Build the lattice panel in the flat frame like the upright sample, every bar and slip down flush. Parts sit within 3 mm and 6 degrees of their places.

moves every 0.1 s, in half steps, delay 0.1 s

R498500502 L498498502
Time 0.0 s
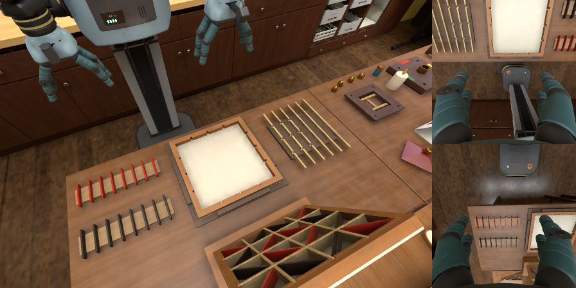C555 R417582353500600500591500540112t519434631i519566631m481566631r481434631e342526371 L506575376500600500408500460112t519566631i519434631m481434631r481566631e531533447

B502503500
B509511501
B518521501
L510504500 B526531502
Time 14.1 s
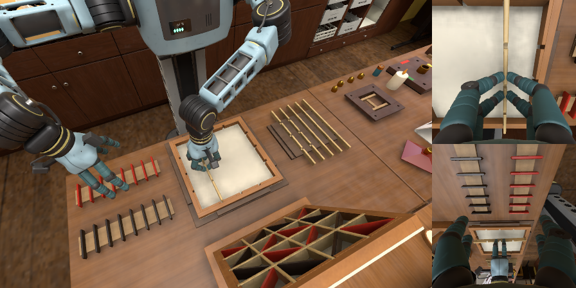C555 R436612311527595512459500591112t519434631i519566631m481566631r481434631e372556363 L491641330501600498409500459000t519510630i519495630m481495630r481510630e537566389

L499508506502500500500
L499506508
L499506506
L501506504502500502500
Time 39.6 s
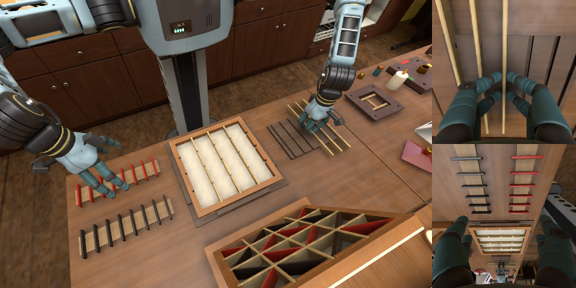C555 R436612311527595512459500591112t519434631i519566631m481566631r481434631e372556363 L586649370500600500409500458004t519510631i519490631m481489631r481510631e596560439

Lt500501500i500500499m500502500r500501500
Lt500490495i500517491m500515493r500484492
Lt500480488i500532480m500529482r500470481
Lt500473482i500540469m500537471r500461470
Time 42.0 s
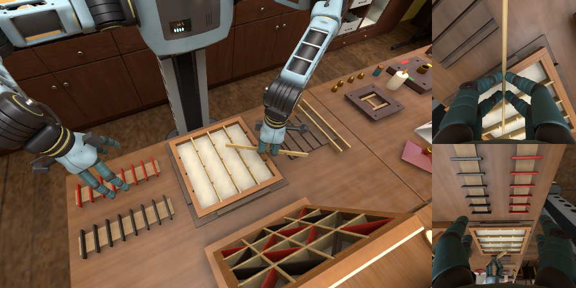C555 R436612311527595512459500591112t519434631i519566631m481566631r481434631e372556363 L540637340502600500483501401000t519507630i519492631m481492630r481507630e573557404

L421498452498452498500
L423498451498452500500
L423500451498452500500
L421502452498452500500
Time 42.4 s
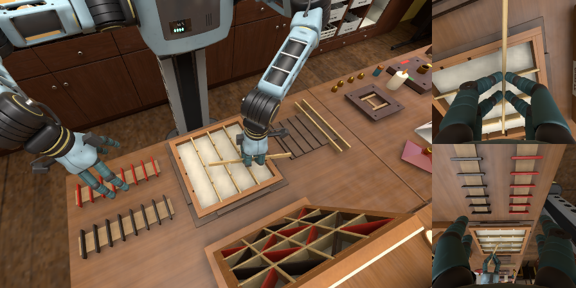C555 R436612311527595512459500591112t519434631i519566631m481566631r481434631e372556363 L525637330502600501515500401000t519507630i519492631m481492630r481507630e560559396

L430508456498458500500
L444516466500466500500
L464518479498478500500
hold
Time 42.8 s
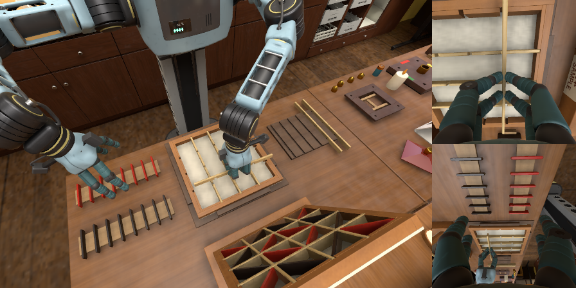C555 R436612311527595512459500591112t519434631i519566631m481566631r481434631e372556363 L513639323502600502538501408000t519507630i519492631m481492630r481507630e544564390

L496504501498496498500
hold
hold
hold
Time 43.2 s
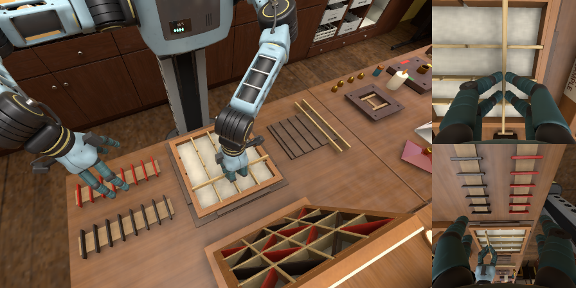C555 R436612311527595512459500591112t519434631i519566631m481566631r481434631e372556363 L512640322503600501542500409000t519507630i519492631m481492630r481507630e540566390

hold
Lt500476485m500536471r500463470
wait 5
L502500502
L502502502500498502500
hold
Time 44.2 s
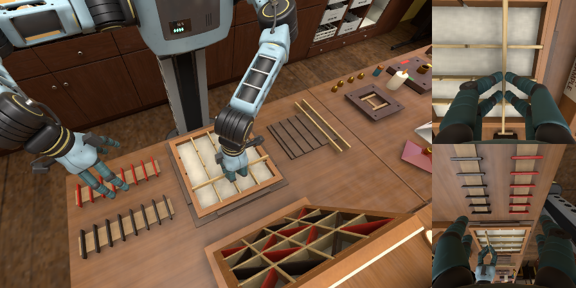C555 R436612311527595512459500591112t519434631i519566631m481566631r481434631e372556363 L512640322503600501541500409000t519508630i519492631m481492630r481507630e540566390

L503504504
L503504504
L503508504
L501510504
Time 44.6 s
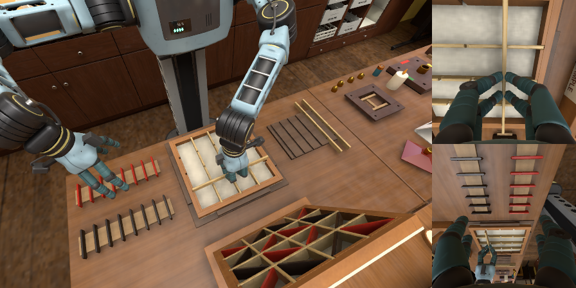C555 R436612311527595512459500591112t519434631i519566631m481566631r481434631e372556363 L512641322502600501542500409000t519508630i519492631m481492630r481507630e540567390

L496508503
L496506501
L496506503498500502500
L498508502499500504500
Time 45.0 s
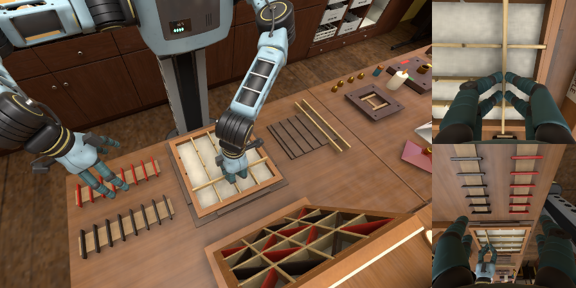C555 R436612311527595512459500591112t519434631i519566631m481566631r481434631e372556363 L511643322502600501542500409000t519508630i519492630m481492630r481507630e539568390

L501508504
L501510504499500504500
L501512504
L501512504
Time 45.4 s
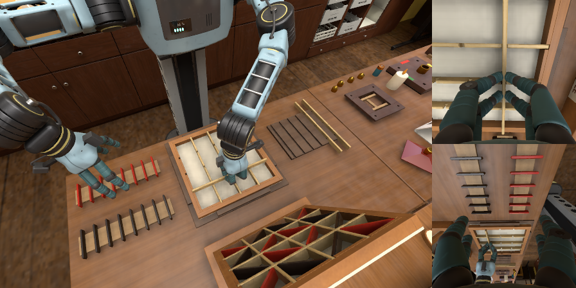C555 R436612311527595512459500591112t519434631i519566631m481566631r481434631e372556363 L511644322500600501542501409000t519508630i519492631m481492630r481507630e540569390

L501512504
L501514504
hold
L501506504
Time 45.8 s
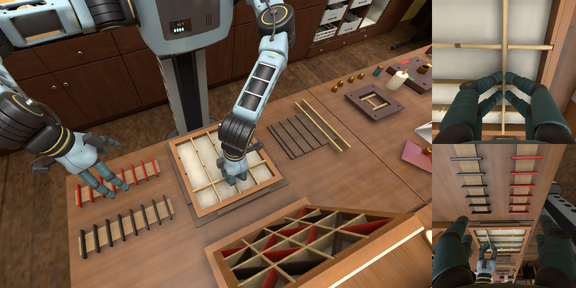C555 R436612311527595512459500591112t519434631i519566631m481566631r481434631e372556363 L511647322499600500542501409000t519508630i519492631m481492630r481507630e540570390

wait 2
Lt500483491i500529482m500528481r500472481
L501500504t500495498i500509496m500509496r500491496
Lt500501500i500499500m500499500r500501500
Lt500503500i500497500m500497500r500503500
L502498502t500504500i500496500m500496500r500504500
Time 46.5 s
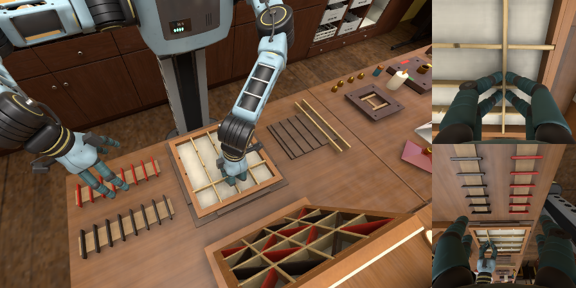C555 R436612311527595512459500591112t519434631i519566631m481566631r481434631e372556363 L511647322499600500542501409001t519509630i519491631m481491630r481509631e540570390

L503494504
L503480504
L505468505500502500500t500502500i500497500m500498500r500503500
L516458514500510500500i500497500m500498500
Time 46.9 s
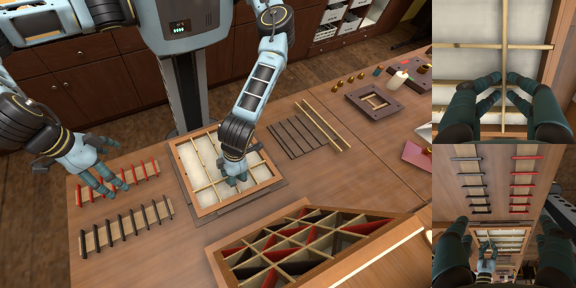C555 R436612311527595512459500591112t519434631i519566631m481566631r481434631e372556363 L511646322499600500542501409009t519513630i519488631m481487630r481512631e540570390

L534456525500518500500t500502500
L559466541500530500500t500501501m500498501
L577480551500540500500t500501501e592464530
L586492557500546500500r500501500e593470536
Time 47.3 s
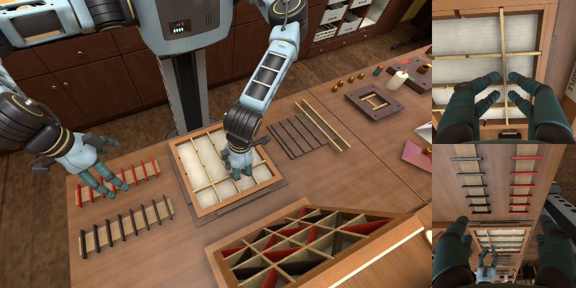C555 R436612311527595512459500591112t519434631i519566631m481566631r481434631e372556363 L516640325500600500534500406013t519515630i519485631m481486631r481515631e549564391

L589498561500550500500e590476542
L589500561502550500500
L591500561502550500500
L590500559502548500500
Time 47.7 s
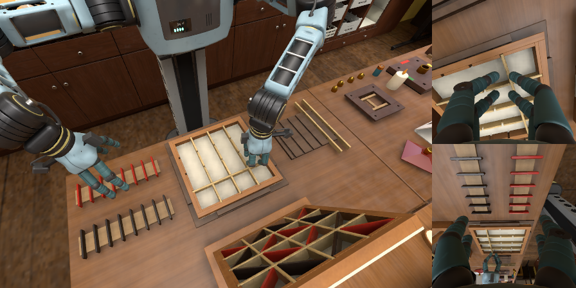C555 R436612311527595512459500591112t519434631i519566631m481566631r481434631e372555363 L531639334500600500506500400014t519515631i519485631m481484631r481515631e565559399

L590498559500548500500
L590498559500548500500
L588500559502548500500
L588500559502548500500
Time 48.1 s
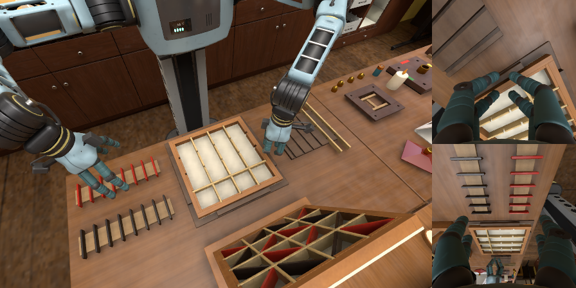C555 R436612311527595512459500591112t519434631i519566631m481566631r481434631e372556363 L544639343500600500481500402014t519515631i519485631m481484631r481515631e578557409

L588500559502548500500
L590498559500548500500
L588500559500548500500e541496566
L588500559500548500500
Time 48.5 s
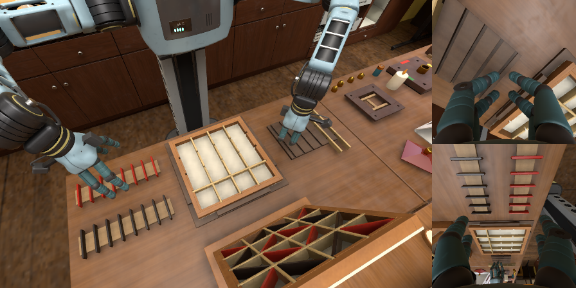C555 R436612311527595512459500591112t519434631i519566631m481566631r481434631e372556363 L561639353500600500451500413014t519515631i519485631m481484631r481515631e588557420

L588500559500550500500
L588498557500548500500
L588500559502548498500
L588504559502548498500
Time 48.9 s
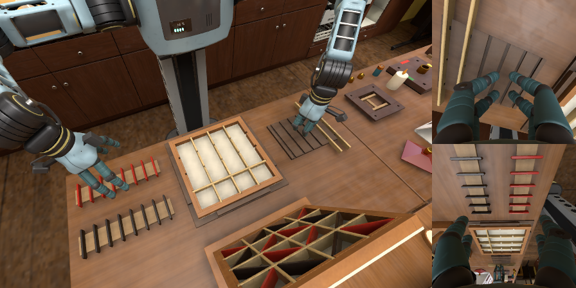C555 R436612311527595512459500591112t519434631i519566631m481566631r481434631e372556363 L577639363499600500428499431014t519515631i519485631m481484631r481515631e594557433

L584508556500548498500
L568520546500538500500
L548530533500528500500
L527526518
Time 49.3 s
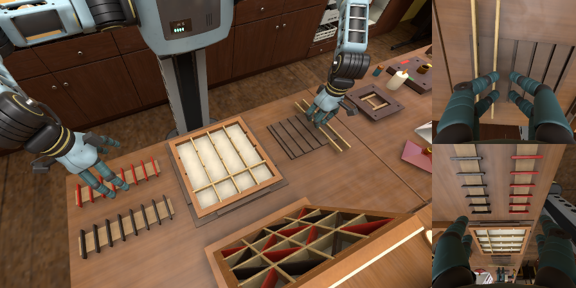C555 R436612311527595512459500591112t519434631i519566631m481566631r481434631e372556363 L591640372500600500412500453014t519515631i519485631m481484631r481515631e598559444

hold
hold
hold
hold
